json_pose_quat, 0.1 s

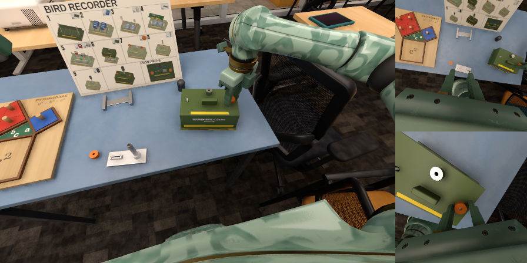R 507 -211 90, 0 2 -100, 53 -85 -1, 34. L 426 200 363, 34 -2 -94, -6 -100 0, 29. Base. Camera 172 -16 470, 53 -13 -84, -23 -97 0
{"right": {"position": [0.507, -0.211, 0.090], "rotation": [0.008, -0.961, -0.277, -0.002], "gripper": 0.034}, "left": {"position": [0.426, 0.200, 0.363], "rotation": [0.006, 0.985, -0.029, 0.173], "gripper": 0.029}, "base": [0.000, 0.000, 0.000]}

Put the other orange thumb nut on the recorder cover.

{"right": {"position": [0.507, -0.210, 0.094], "rotation": [0.009, -0.961, -0.275, -0.002]}, "left": {"position": [0.427, 0.201, 0.354], "rotation": [0.004, 0.985, -0.023, 0.168]}}
